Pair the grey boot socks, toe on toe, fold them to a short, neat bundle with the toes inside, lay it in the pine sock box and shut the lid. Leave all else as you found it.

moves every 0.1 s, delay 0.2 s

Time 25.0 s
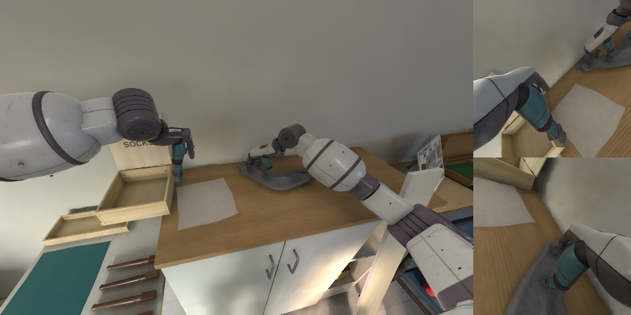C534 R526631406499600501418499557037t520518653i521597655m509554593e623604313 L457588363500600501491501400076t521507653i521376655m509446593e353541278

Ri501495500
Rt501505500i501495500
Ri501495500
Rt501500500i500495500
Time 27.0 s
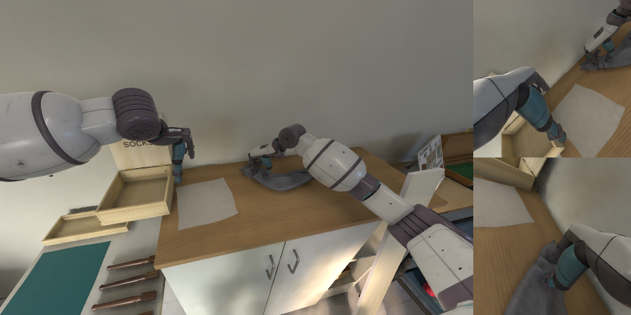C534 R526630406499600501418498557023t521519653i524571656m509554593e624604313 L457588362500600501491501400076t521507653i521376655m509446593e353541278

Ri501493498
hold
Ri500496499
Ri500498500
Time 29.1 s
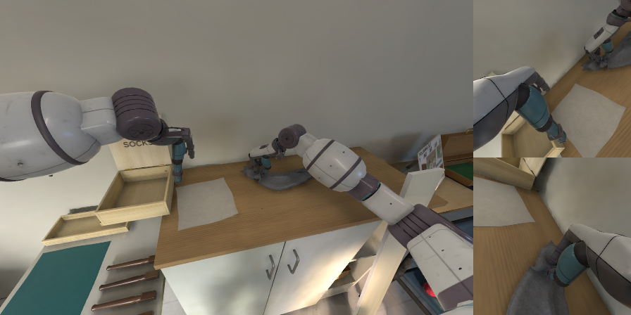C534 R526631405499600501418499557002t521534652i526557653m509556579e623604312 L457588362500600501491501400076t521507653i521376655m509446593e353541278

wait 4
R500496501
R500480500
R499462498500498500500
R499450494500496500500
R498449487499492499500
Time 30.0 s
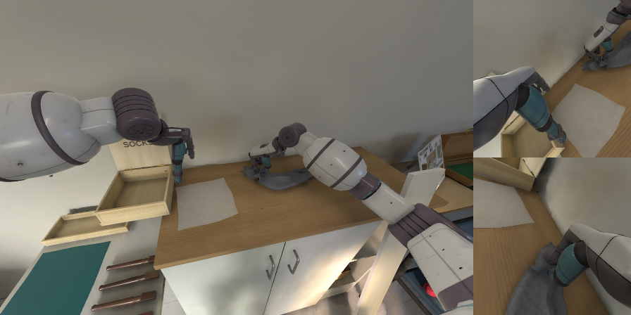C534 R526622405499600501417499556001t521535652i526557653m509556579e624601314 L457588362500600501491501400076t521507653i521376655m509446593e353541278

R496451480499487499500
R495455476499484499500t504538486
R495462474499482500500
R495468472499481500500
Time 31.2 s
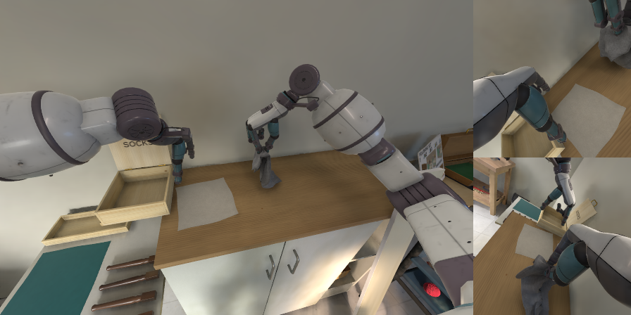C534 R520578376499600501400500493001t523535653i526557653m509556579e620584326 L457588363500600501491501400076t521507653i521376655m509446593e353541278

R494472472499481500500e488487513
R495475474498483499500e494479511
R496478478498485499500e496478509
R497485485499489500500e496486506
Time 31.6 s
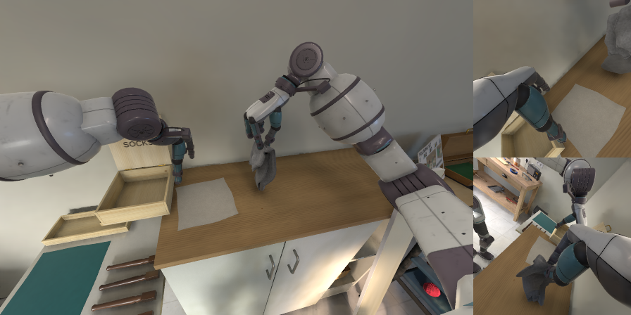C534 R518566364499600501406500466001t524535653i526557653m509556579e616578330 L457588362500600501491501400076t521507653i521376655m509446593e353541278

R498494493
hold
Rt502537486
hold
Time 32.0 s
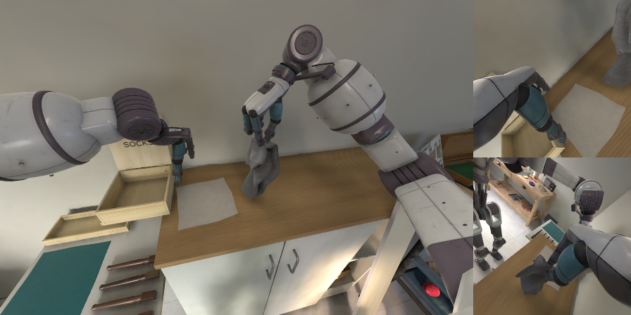C534 R517561359500600500411500455001t524535653i526557653m509556579e615575332 L457589363500600501491501400076t521507653i521376655m509446593e353541278

hold
R512509505e516492492
R524518512e528492484
R536525518e529500480
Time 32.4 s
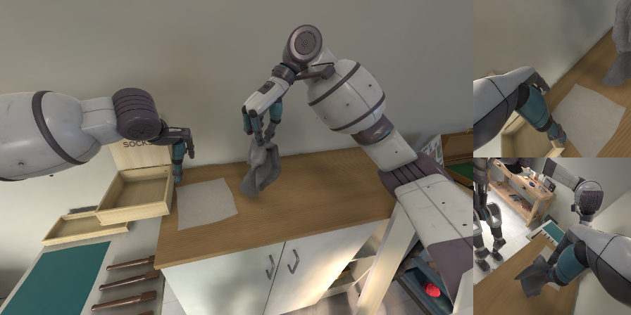C534 R517562359499600500411500455001t524535653i526557653m509556579e617574331 L457588363500600501491501400076t521507653i521376655m509446593e353541278

R540528520e525507479
R542530521e524507479
R541529521
R540529520
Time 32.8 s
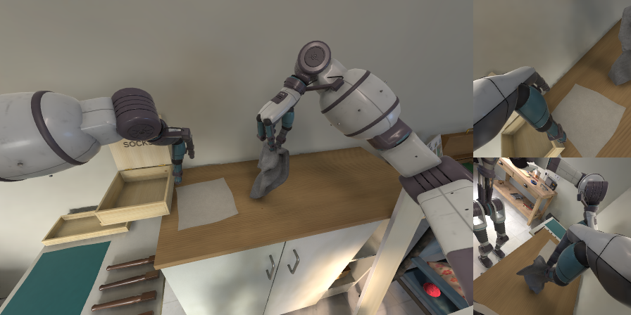C534 R532572366499600500411499455001t524535653i526557653m509556579e629575322 L457588362500600501491501400076t521507653i521376655m509446593e353541278

R540529520
R540529520
R541529521
R541529521
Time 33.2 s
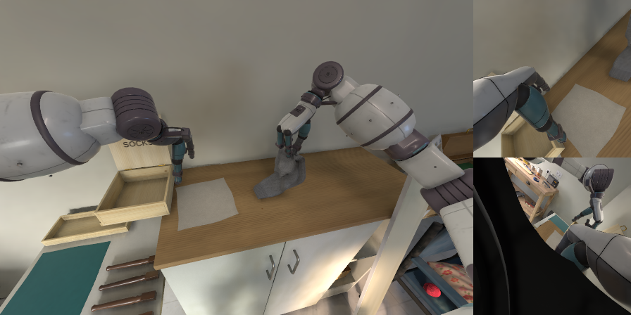C534 R551586376499600500411499455001t524535653i526557653m509556579e637577314 L457588362500600501491501400076t521507653i521376655m509446593e353541278

R540529520500499499500e509500490
R534525518
R527519514
R515511508
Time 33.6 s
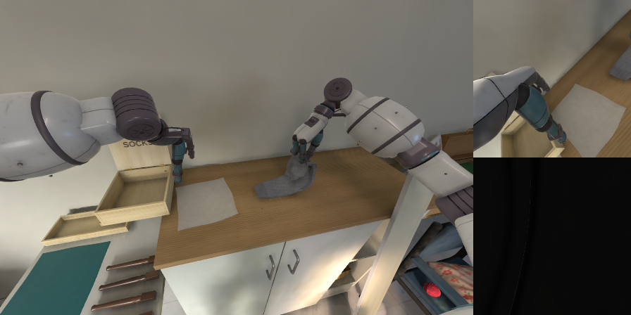C534 R568598384499600499411499454001t524535653i526557653m509556579e640578310 L457588362500600501491501400076t521507653i521376655m509446593e353541278

hold
hold
hold
hold
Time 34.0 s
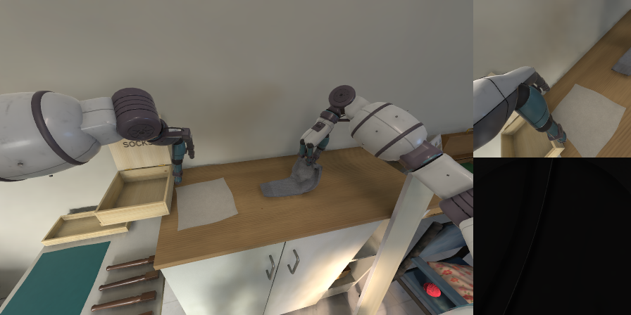C534 R572601386499600500411499454001t524535653i526557653m509556579e641579309 L457588362500600501491501400076t521507653i521376655m509446593e353541278

R493501499501502495500
R485503499502504491500
R478504499502505489500
R475504498503505488500
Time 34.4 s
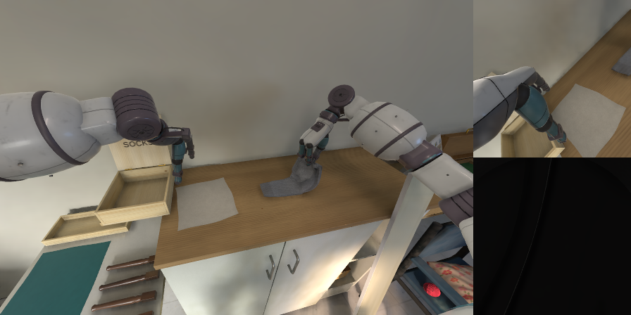C534 R569601386506600501410506457001t524535653i526557653m509556579e639578310 L457588362500600501491501400076t521507653i521376655m509446593e353541278

R474505498504506487500
R475506498504506487500
R474508497504506488500
R473509497504506488500
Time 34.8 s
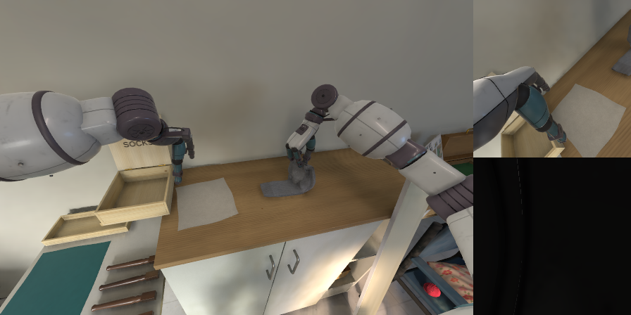C534 R561603386522597504409522464001t524535653i526557653m509556579e635579316 L457588362500600501491501400076t521507653i521376655m509446593e353541278

R471512496505507489500
R469515496505507489500e483503514
R467518495505507490500
R467521495505506491500
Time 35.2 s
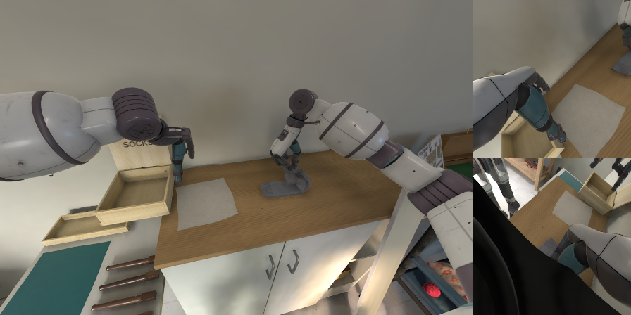C534 R550607384539592507412540475001t523535653i526557653m509556579e627580321 L457588362500600501491501400076t521507653i521376655m509446593e353541278

R471525495504504493500
R476526496503503496500
R482526497
R487523497501500500500t503538485
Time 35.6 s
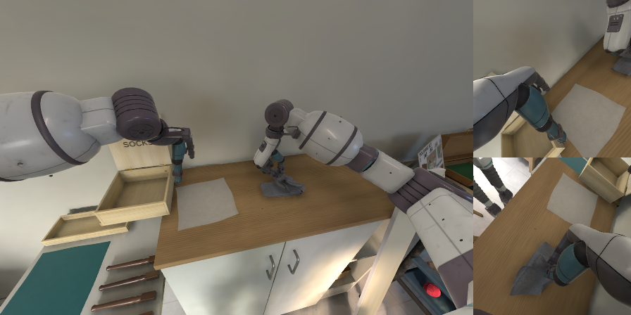C534 R537618382552585508416552485001t523535653i526556653m509556579e619584326 L457588362500600501491501400076t521507653i521376655m509446593e353541278

R493514498
hold
R499500500
hold
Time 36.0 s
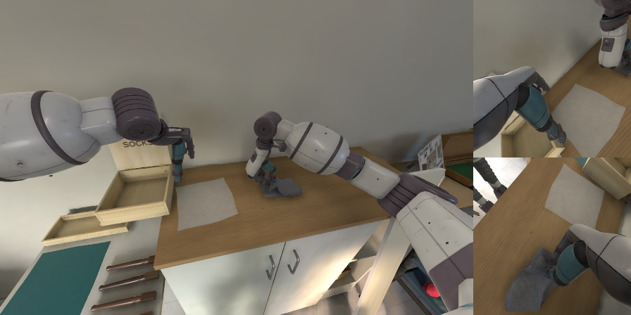C534 R533624381552585509416553486001t523535653i526556653m509556579e617587326 L457588362500600501491501400076t521507653i521376655m509446593e353541278

hold
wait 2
Rt502530490i504480489m500499503
Rt500511497i499510501m500498508
Rt499495500i497522502m500501510
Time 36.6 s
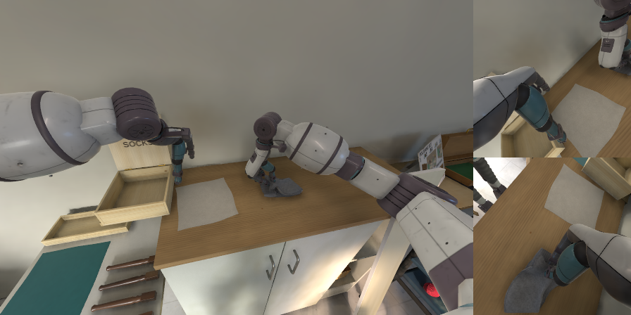C534 R533624381551585509416552486001t523535653i526556653m509556579e617588326 L457588362500600501491501400076t521507653i521376655m509446593e353541278

Rt499491501i496528502m500501509
Rt499487502i496528500m500500507
Rt499494501i498514500m500500503
Rt500499500i500503500m500499502
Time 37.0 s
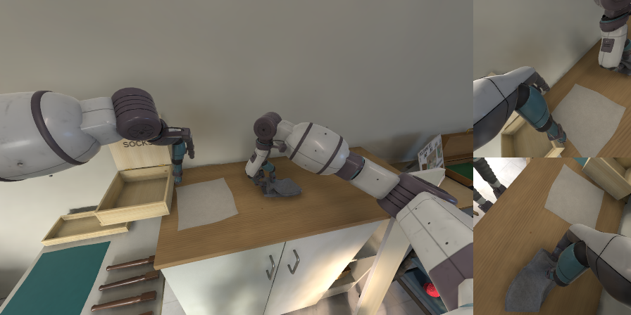C534 R533624381552585509416552486022t521529653i522586655m509555591e617588326 L457588362500600501491501400076t521507653i521376655m509446593e353541278

R500499500
R495489499t500498500i500501500
R489477498t500496500i499504500
R487467499500501501500t500496500e495477511
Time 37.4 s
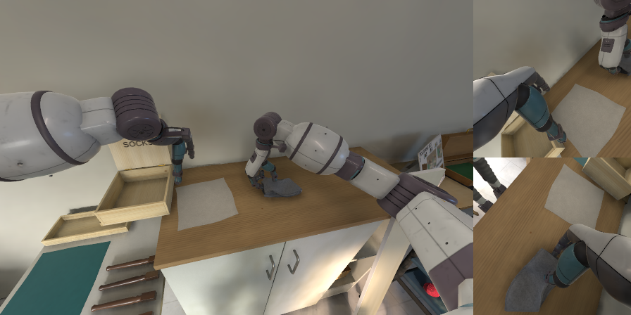C534 R533624381552585509416552486024t521527653i522589655m509554593e616587326 L457588362500600501491501400076t521507653i521376655m509446593e353541278

R492465499501503501500e501471510
R509465503503507504500e514476499
R527471506505511506500e527486486
R541473510506514508500e537488477
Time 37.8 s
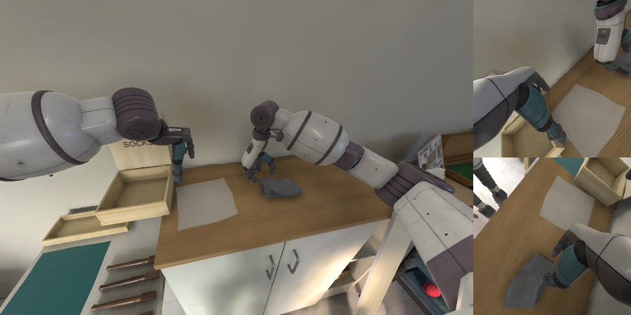C534 R529610381551586509415551489030t521523653i522593655m509554593e617578330 L457588362500600501491501400076t521507653i521376655m509446593e354541278

R546478511506514509500e540489472 L504499500
R547483511506515509500e539490470 L514504502
R545481511506515508500e537488469 L526506506
R545481512505515508500 L539509510500499500500
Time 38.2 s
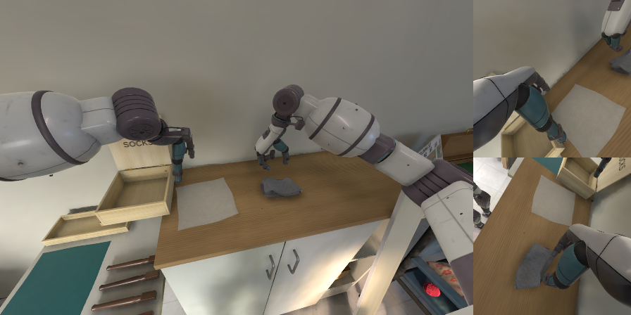C534 R547599386541591507409540513030t521523653i522593655m509554593e633573319 L459589363500600501491501400076t521507653i521376655m509446593e354541280

R546481512505516508500e530492470 L547513512499498500500
R547482512505516508500e527493470 L551513513500498500500e539502541
R547481511504516508500 L552512512500498500500e541501539
R546480511504516507500 L551510512501498500500e543502536
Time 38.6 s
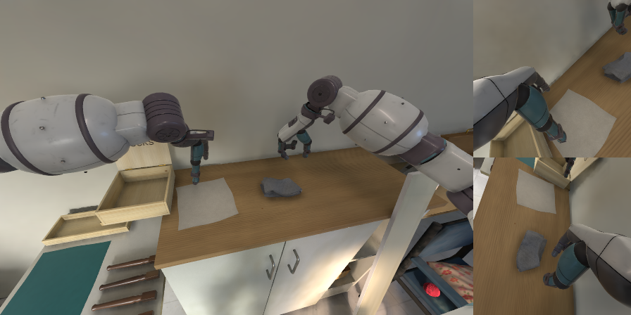C534 R563592390533594505410529534030t521523653i522593655m509554593e646570306 L475593366500600500492500400076t521507653i521376655m509446593e368543295

R545481511504516507500 L550512511500498500500e545505534
R545481511503516507500 L550512511501498500500e546506531
R545481511503516508500 L550512512501498500500e547506529
R546481512503516508500 L551513512500498500500e547507527
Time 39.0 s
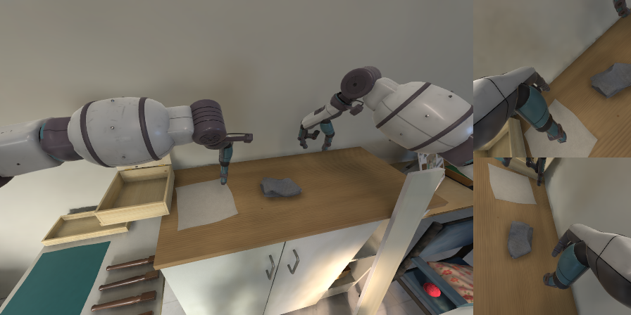C534 R582584395523597504418517555030t521523653i522593655m509554593e655564295 L496598372500600500495500400076t521507653i521376655m509446593e386544310

R546482511502516507500 L551513512500498500500e548507524
R546481511501516507500 L551512511501498500500e549507521
R545480511501517507500 L550511511e549506518
R545482511501517507500 L550513511501498500500e549508516
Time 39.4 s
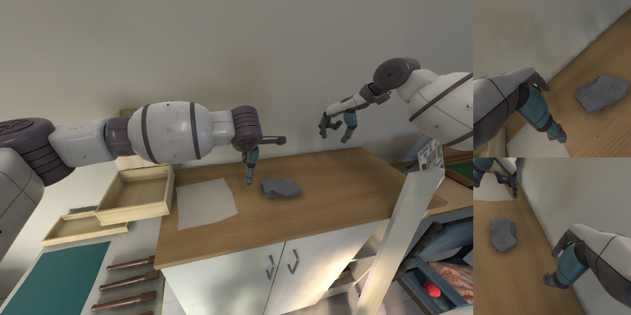C534 R603575400512599502434506575030t521523653i522593655m509554593e661558286 L520603378500600500499500400076t521507653i521376655m509446593e407547320

R544482511501516506500 L549512512e549508514
R539484510500514505500 L543510510501498499500e543506510
R532487508500512504500 L534508508
R518492505500507502500 L519504505
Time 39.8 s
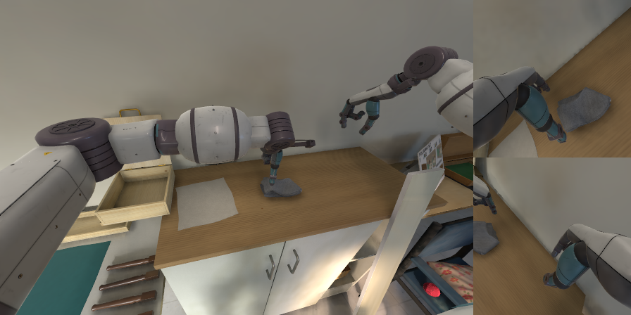C534 R621568405502600500453501588030t521523653i522593655m509554593e663555283 L540608382500600500501500400076t521507653i521376655m509446593e427550327

L506502502
R498499500501500500500
L498500500
L500499500500500500500
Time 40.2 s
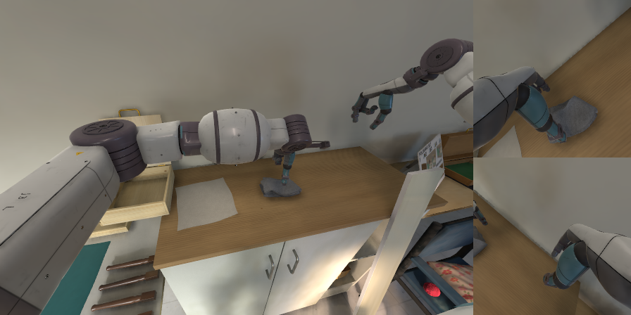C534 R626566406499600500459500591030t521523653i522593655m509554593e663554282 L545610384500600500502500400076t521507653i521376655m509446593e432551327

L501500500
hold
R501501500
R501501500 L500500500
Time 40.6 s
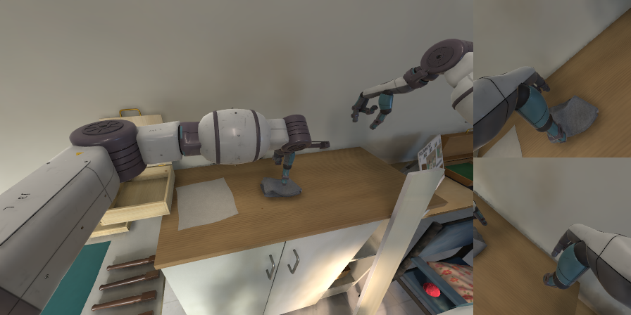C534 R626566406499600500459499591030t521523653i522593655m509554593e663554282 L545610384500600500502500400076t521507653i521376655m509446593e432551327

hold
hold
L502514499500502500500t500504499i500497499
L504528498500505500500t500505499i500495499
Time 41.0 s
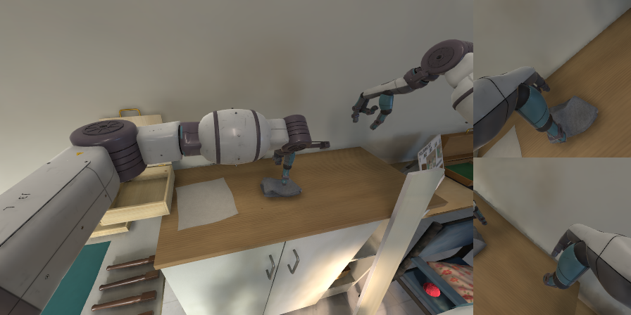C534 R626566406500600500459499591030t521523653i522593655m509554593e663554282 L545610384500600500502500400076t521507653i521376655m509446593e433551327

L504535498500505500500e499517500
L502531499500503500500e500514499
L501526499500502500500e500513499
L500522499e500512498
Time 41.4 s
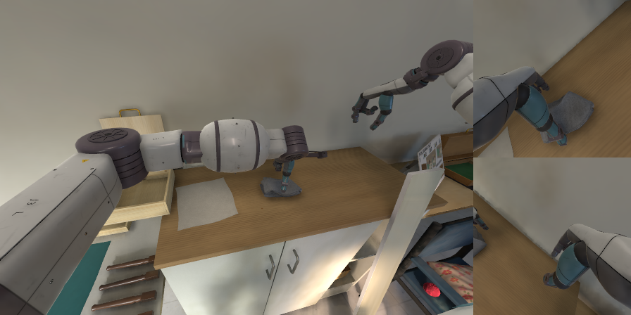C534 R626566406500600500459500591030t521523653i522593655m509554593e663554282 L547620383500600500496500400082t521512652i521373654m509446593e433557327

L500520499e500511499
L500518500
L500512500
hold
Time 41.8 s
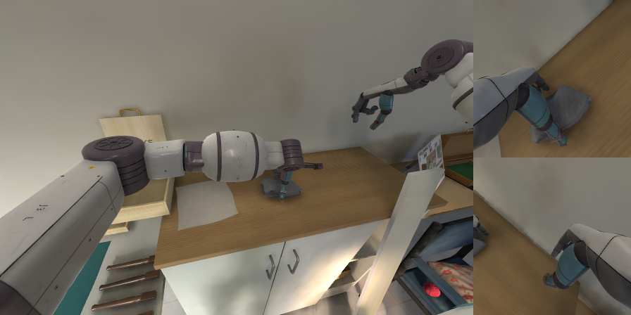C534 R626566406500600500459499591030t521523653i522593655m509554593e663554282 L547630383500600500495500400082t521512652i521373654m509446593e433562327

L500501500
Lt500496501i500502501
Lt500492501i500505501
Lt500489501i500509501
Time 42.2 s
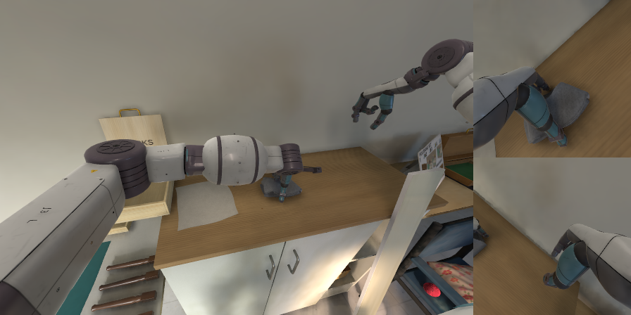C534 R626566406500600500459499591030t521523653i522593655m509554593e663554282 L547631383500600500495500400083t521513652i521373654m509446593e433562327

Lt500487501i500511501
Lt500487500i500512500
Lt500487500i500512500
Lt500487500i500512500
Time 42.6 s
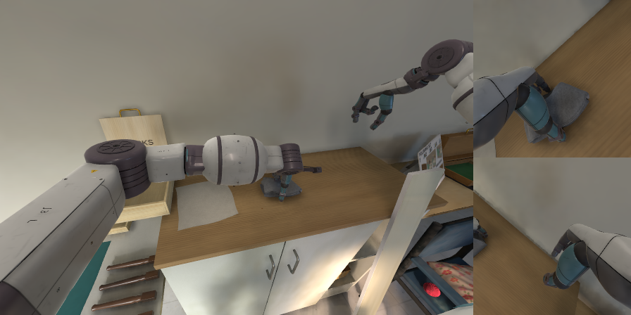C534 R626566406500600500459499591030t521523653i522593655m509554593e663554282 L547631383500600500495500400069t521503653i521381654m509446593e433562327

Lt501487500i501513500
Lt501485501i501514501
Lt501486500i501514500
Lt500488500i500513500
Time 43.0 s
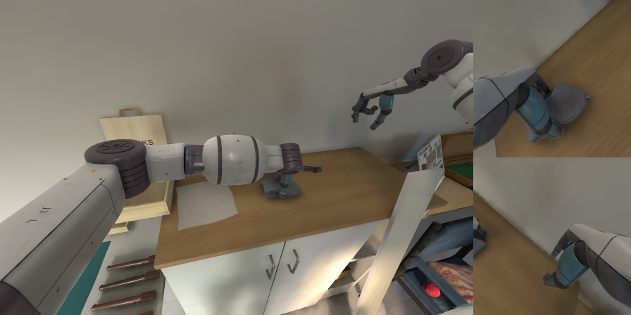C534 R626566406500600500459500591030t521523653i522593655m509554593e663554282 L547631383500600500495500400052t521492653i521393654m509446593e433562327

Lt500490500i500512500
Lt500489500i501512500
Lt500490500i501512500
Lt501490500i502513500
